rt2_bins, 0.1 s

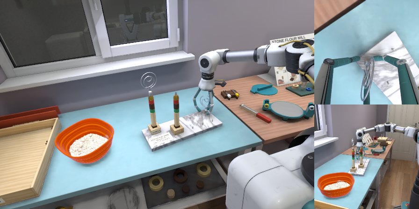R 692 -215 36, 0 0 -100, -46 89 0, 44, tips 0 -28 199, 24 14 199, -24 14 199. Base. Camera -55 247 637, 82 -20 -53, -29 -95 -8

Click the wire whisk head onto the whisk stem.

0 128 128 128 128 128 128 220 128 131 128 126 127 128 131 127 128 128 128 128
